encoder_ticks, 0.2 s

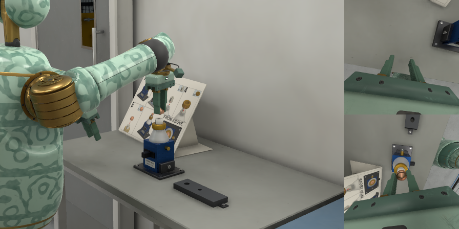R joints 112 -3 -107 53 -99 104 -90, 561 15 220, 0 -1 -100, -94 -34 1, 27. L joints 91 58 -98 133 85 -94 108, 427 222 104, 37 1 -93, 1 -100 0, 40. Torso joints 336. Base. Camera -434 -1250 626, 62 74 -25, 77 -64 1
3327,2012,829,2647,916,3230,1025,27,3082,2705,934,3558,3018,982,3276,40,336,0,0,2048

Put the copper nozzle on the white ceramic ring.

3316,1995,827,2625,915,3226,1018,17,3081,2705,934,3558,3018,983,3275,40,336,0,0,2048
